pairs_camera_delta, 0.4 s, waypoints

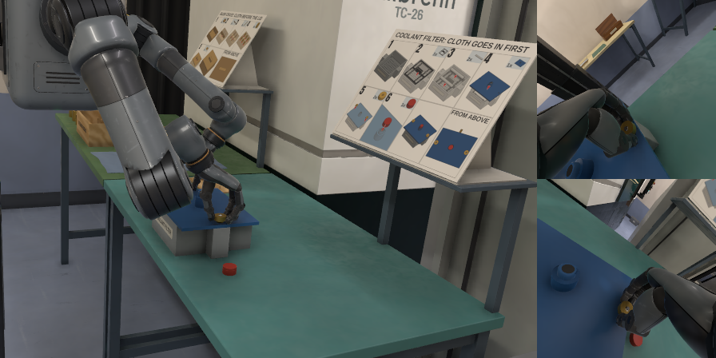R -115 84 1341, -11 95 29, 93 0 36, 20, tips 16 28 123, 25 64 124, 6 66 124, -14 60 121. L -221 18 1538, -9 96 27, 94 -1 35, 20, tips 18 -28 123, 25 -65 124, 6 -64 125, -14 -59 121. Base. Camera 1366, 10 -96 -28

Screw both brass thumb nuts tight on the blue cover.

R: position x=+1 y=-1 z=-1 rotation rx=-2.5 ry=+19.8 rz=+5.3 grip=-15 thumb thumb_x=+6 thumb_y=+30 thumb_z=-12 index index_x=-1 index_y=-15 index_z=-5 middle middle_x=+0 middle_y=-13 middle_z=-5 ring ring_x=+0 ring_y=+0 ring_z=+0 | L: position x=+0 y=+0 z=-3 rotation rx=-1.9 ry=+19.9 rz=+6.0 grip=-15 thumb thumb_x=+3 thumb_y=-33 thumb_z=-13 index index_x=-1 index_y=+18 index_z=-7 middle middle_x=+0 middle_y=+11 middle_z=-5 ring ring_x=+0 ring_y=+1 ring_z=+0 | base forward=+0 left=+0 turn_left=+0.0
